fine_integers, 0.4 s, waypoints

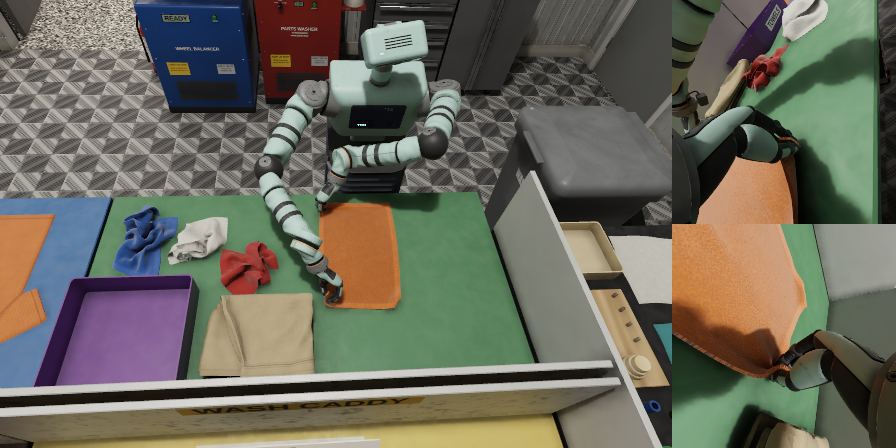R 723 -190 827, 39 -19 -90, 29 95 -8, 0, tips 15 35 104, 17 49 105, 3 45 105. L 379 -193 826, 0 0 -100, -77 64 0, 0, tips 18 -38 104, 21 -48 107, 4 -40 103. Base. Camera 1247 -248 1953, -58 7 -81, 5 100 5
72268,-18972,82706,3730,26825,-1899,0,1466,3490,10406,1704,4899,10542,331,4464,10479,37933,-19278,82559,-13380,28395,64,0,1784,-3845,10385,2097,-4817,10671,398,-4021,10319,0,0,0

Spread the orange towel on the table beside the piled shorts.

72436,-19370,82844,3731,26823,-1896,2079,1273,1888,10406,1817,6107,10543,325,5872,10464,37706,-19603,82655,-13379,28394,148,2032,1247,-1854,10480,1931,-6139,10572,297,-5926,10510,11,115,0
